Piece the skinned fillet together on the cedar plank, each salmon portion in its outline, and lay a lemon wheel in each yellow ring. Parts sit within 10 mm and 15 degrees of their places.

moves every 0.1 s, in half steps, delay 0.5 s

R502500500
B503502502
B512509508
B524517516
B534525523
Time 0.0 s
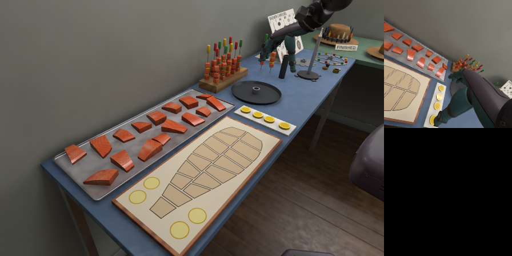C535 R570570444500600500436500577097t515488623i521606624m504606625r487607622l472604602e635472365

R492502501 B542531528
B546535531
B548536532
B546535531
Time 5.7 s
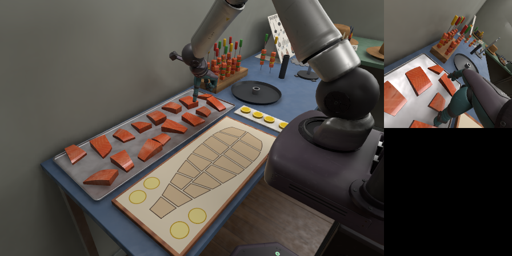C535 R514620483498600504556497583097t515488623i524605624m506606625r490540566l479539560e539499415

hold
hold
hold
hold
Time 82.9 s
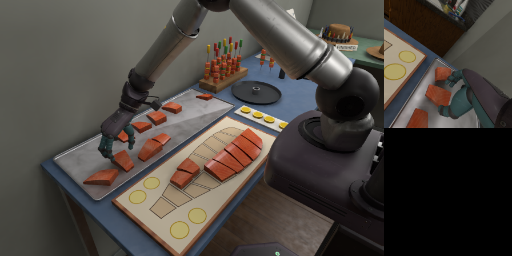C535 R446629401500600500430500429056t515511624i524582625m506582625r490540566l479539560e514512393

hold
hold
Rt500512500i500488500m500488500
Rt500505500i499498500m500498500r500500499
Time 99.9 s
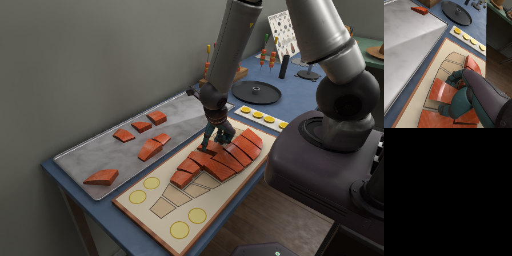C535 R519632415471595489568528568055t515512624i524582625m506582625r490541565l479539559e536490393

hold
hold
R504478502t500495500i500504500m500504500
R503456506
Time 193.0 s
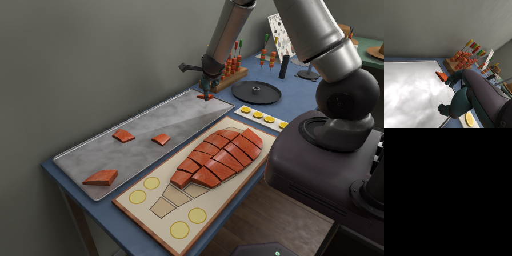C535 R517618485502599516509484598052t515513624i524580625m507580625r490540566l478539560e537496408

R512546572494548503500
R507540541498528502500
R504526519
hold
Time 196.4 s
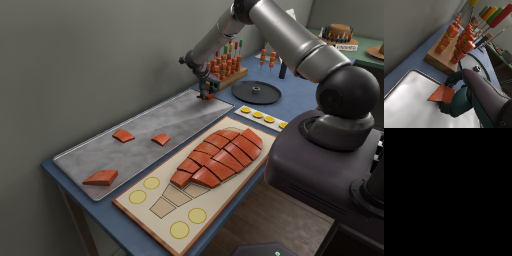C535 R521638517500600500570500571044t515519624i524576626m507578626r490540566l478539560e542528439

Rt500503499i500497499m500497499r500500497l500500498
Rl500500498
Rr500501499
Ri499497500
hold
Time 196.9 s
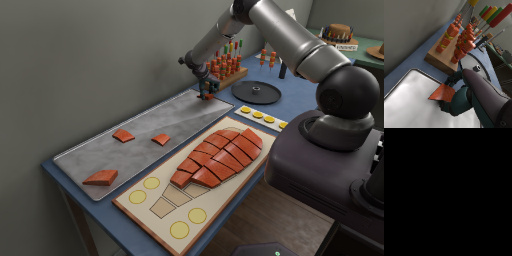C535 R521638516500600500570500571043t515521625i524578626m507579625r490540564l479540558e541528439

hold
Ri500497500
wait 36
R500496498
R500492498
R500476498e499486492
R500454496500498500500e504470486
R500434484500490500500e509446477
R500422466502480500500i500499500
R492424429504456496500t500500501i500496500m500497501r500499504l500500504
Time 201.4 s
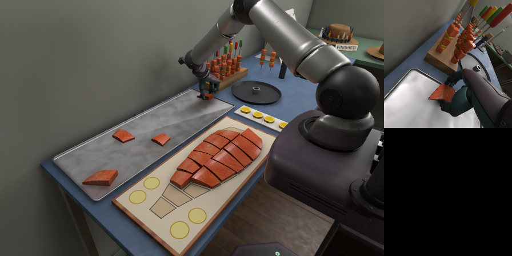C535 R521638516500600500570500571041t515523624i524577625m507579625r490541562l479539556e542528439

R486434392509434495500i500495500m500496501
R481454367515422494500m500496500
R482472361519418492500i500501500m500498500e462412377
R485488367519424494500t500504499i500499500m500498500r500501499l500500499e442440375
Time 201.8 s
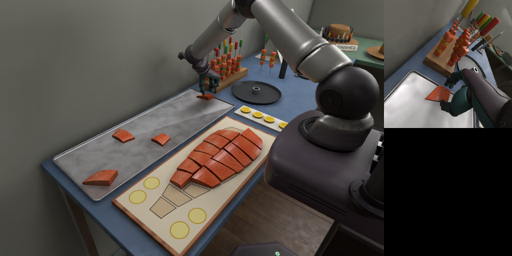C535 R520631515500600500568500573037t515524624i524575625m507577624r490541562l479539556e542523437

R491498384517436496500t500502499i500499500m499500500r499500500l500499500e453462400
R495502401514446498500t500503499i500498500m500499500r500500499l500500499e490472445
R496502413514450498500t500498500m500498500r500500501l500500501e527476491
R493500417516450500500e545478515
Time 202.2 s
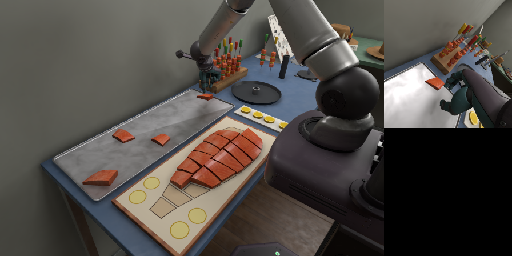C535 R518620499502600507538493592033t515524625i524570625m507573625r491540566l479539560e543505425

R489500404520440504500
R485500384523428507500
R481500365521416510500
R479498349517404512500
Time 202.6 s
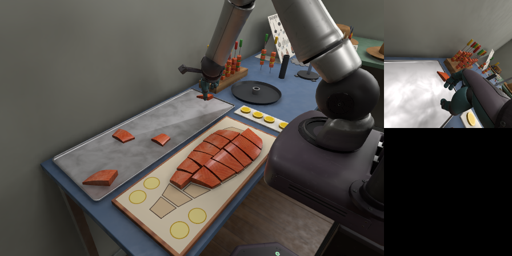C535 R516620481500598518501482598030t515526624i524569625m506572625r490540565l478539559e536496407

R478500336509398511500
R479500333503394506500
R479498333496394500500
R477498334491394489500
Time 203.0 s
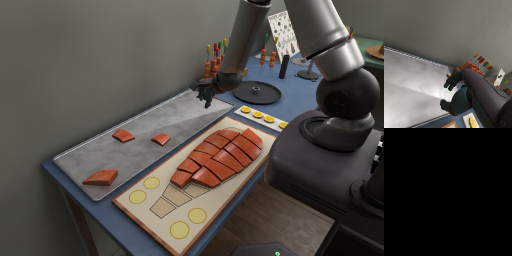C535 R515620465492596528468471590031t515524624i524569625m506570625r490540566l478539560e543493410

R476498336490394479500
R476498336493394471500
R476498338498394466500
R476500338504394464500
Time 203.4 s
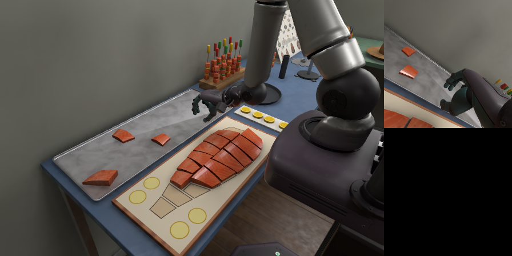C535 R510620438472593523426464557031t515524624i524569625m506570625r490540566l478539560e548494416

R476502342510396467500
R476504344515398474500
R478512359514406480500
R482522379511420489500
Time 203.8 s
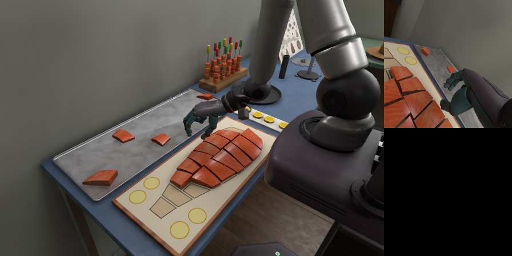C535 R506619409476597501403476506031t515524624i524569625m506570625r490540566l478539560e552490412

R486530412507442495500
R492532445502464498500
R497526471500480500500
hold
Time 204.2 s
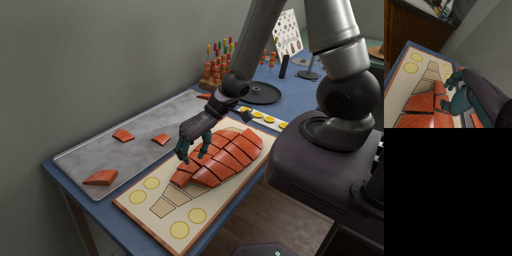C535 R503620382495600497414494449031t515524624i524569625m506570625r490540566l478539560e551485403

R500506496
hold
hold
hold
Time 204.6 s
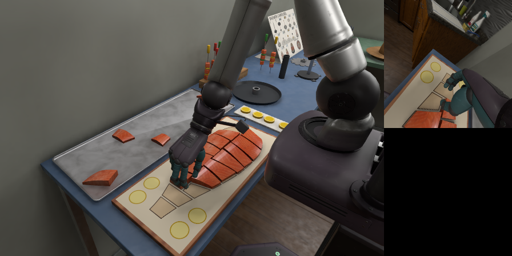C535 R501625368500600500435500424031t515524624i524569625m506570625r490540566l478539560e542489401

hold
hold
hold
R504498502
hold
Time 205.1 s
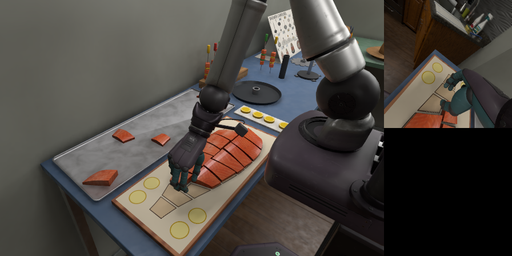C535 R500626367500600500437500423031t515524624i524569625m506570625r490540566l478539560e540491402

hold
hold
R504488500t500493500i500507500m500507500
R504476500t500491500i500510500m500509500
R504476500i500508500
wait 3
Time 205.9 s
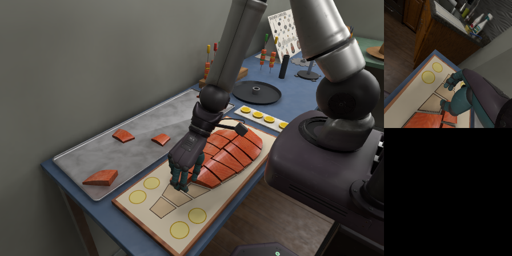C535 R500626367500600500437500423031t515524624i524569625m506570625r490540566l478539560e540491402

hold
R505486513500508500500t500498500i500502500m500501500
R506472533500520500500
R514468572498544504500m500501500
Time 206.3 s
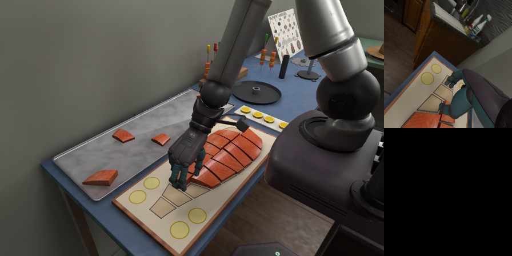C535 R501623367500600500437500423048t515516624i524578625m506579625r490540566l478539560e542488400

R520474607495566507500
R524484638490586515500
R528492656489596523500
R531498665490602531500
R533500669494604536500
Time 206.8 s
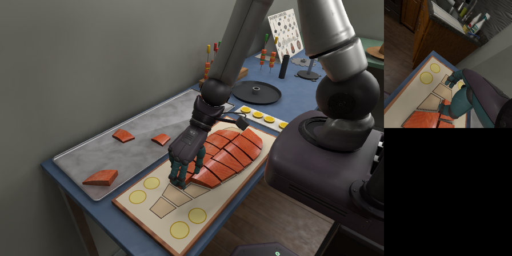C535 R501621369500600500434500425051t515514624i524580625m507579625r490540566l478539560e545487399

R533500671500606536500
R533500671506606533500
R533502669511606525500
R531502667512606517500
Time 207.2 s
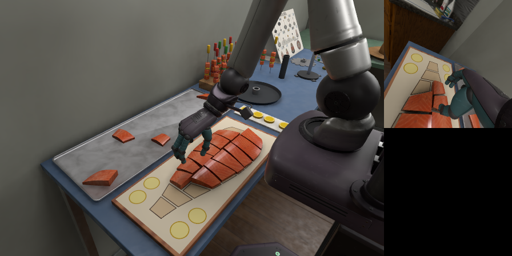C535 R503618389492600496409491460052t515514624i524580625m507580625r490540566l478539560e554484403

R527500664509606509500
R524500664502606500500
R521498666493608493500
R518498661485604490500e450494448
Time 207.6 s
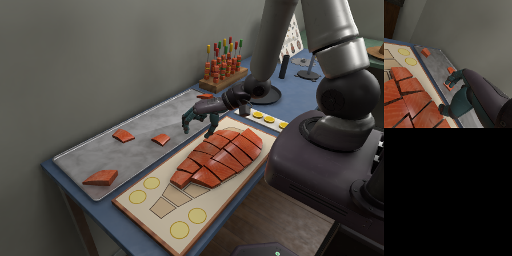C535 R507618417472596504406472519052t515514624i524580625m507580625r490540566l478539560e555489413

R513496634481590494500e445498449
R506494607480572498500
R502494589480558498500
R503496583482552498500
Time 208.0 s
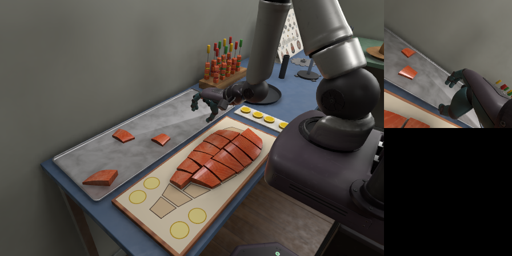C535 R512618446475593526435464567052t515514624i524580625m507580625r490540566l478539560e551493416

R501496581482550500500e449528486
R501496579483548504500e478526518
R503498579485548504500e514524552
R509500578483548504500e541524579
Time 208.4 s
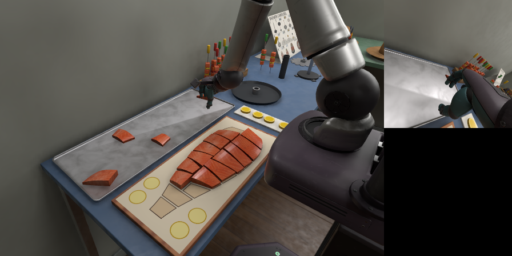C535 R516618471495597525478474594052t515514624i524580625m507580625r490540566l478539560e544492409

R514506590481556504500e549542598
R519514615481572508500e541570613
R522530623483578508500
R519544613487572509500
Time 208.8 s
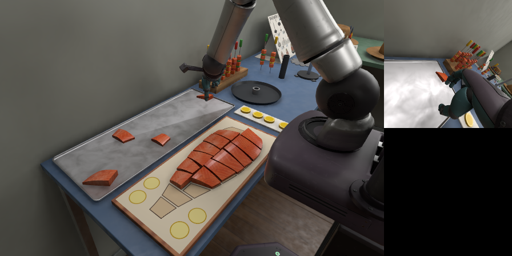C535 R517618484501599516507484598052t515514624i524580625m507580625r490540566l478539560e536496407

R515548582493554505500
R510544550498534504500
R505532523
hold
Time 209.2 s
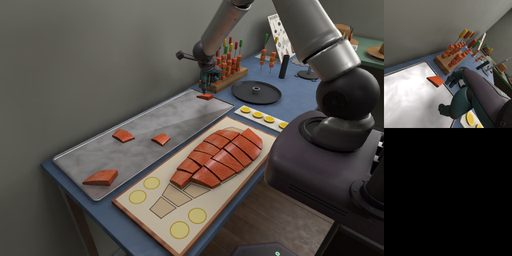C535 R519619500502600507538493592052t515514624i524580625m507580625r490540566l478539560e543502422

hold
hold
hold
hold
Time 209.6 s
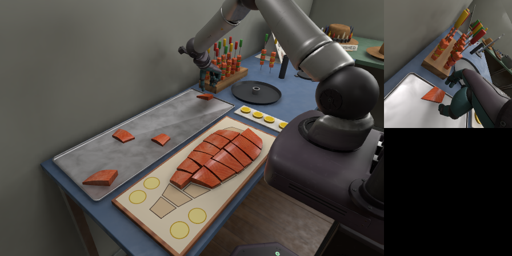C535 R521626515500600500568500574052t515514624i524580625m507580625r490540566l478539560e543519436

hold
R500498498
hold
hold
R500520496
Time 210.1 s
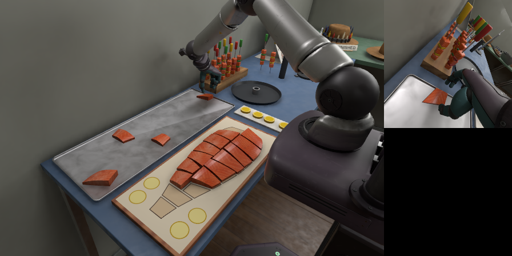C535 R521629517500600500570500572052t515514624i524580625m507580625r490540566l478539560e543521437

R500542496
R500554496
R500546498
R500530498
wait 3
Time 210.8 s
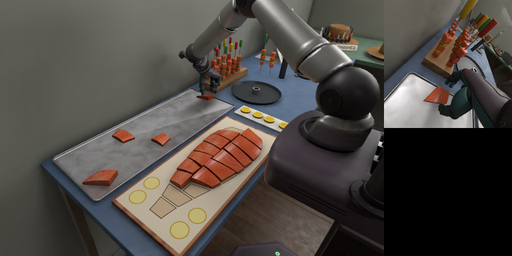C535 R521633516500600500570500572052t515514624i524580625m507580625r490540566l478539560e542523437

hold
Rt500505500i500489500m500490500
hold
Rt500505501i500501500m500501500
